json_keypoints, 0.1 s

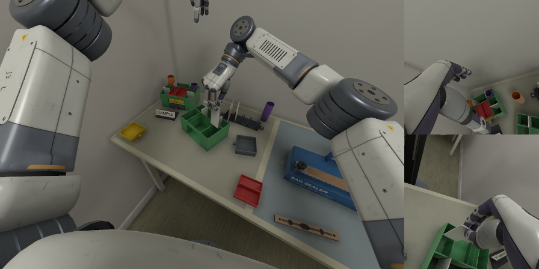R 538 71 218, -4 2 -100, -79 61 4, 0, tips 15 40 124, 23 53 125, 6 54 125, -10 42 56, -22 41 51. L 719 168 439, 0 0 -100, -100 0 0, 96, tips 15 12 123, 21 -106 124, 4 -106 125, -13 -107 122, -28 -104 102. Base. Head 14 49. Camera 126 19 535, 64 16 -75, 24 -97 0
{"right": {"points": [542.6, 68.5, 337.4, 546.1, 64.4, 217.1, 530.2, 76.6, 217.9], "thumb": [14.6, 39.9, 123.8], "index": [23.3, 53.1, 125.0], "middle": [6.5, 53.5, 124.9], "ring": [-10.2, 41.8, 56.1], "little": [-21.6, 41.5, 51.3]}, "left": {"points": [719.1, 168.2, 558.7, 661.0, 168.0, 438.7, 777.0, 168.2, 438.7], "thumb": [15.1, 12.0, 123.1], "index": [21.1, -105.7, 124.2], "middle": [4.0, -106.2, 125.3], "ring": [-12.5, -106.9, 121.5], "little": [-28.1, -104.4, 102.2]}, "base": [0.0, 0.0, 0.000], "head": [0.240, 0.851]}

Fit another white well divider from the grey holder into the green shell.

{"right": {"points": [536.9, 75.4, 323.6, 540.4, 72.5, 203.3, 524.0, 83.9, 204.2], "thumb": [16.8, 52.8, 119.3], "index": [21.8, 46.4, 122.3], "middle": [5.8, 48.1, 122.0], "ring": [-10.0, 41.7, 56.4], "little": [-21.1, 41.5, 51.3]}, "left": {"points": [719.4, 167.4, 558.8, 661.3, 167.3, 438.8, 777.3, 167.4, 438.7]}, "base": [-0.1, -0.2, 0.000], "head": [0.238, 0.851]}
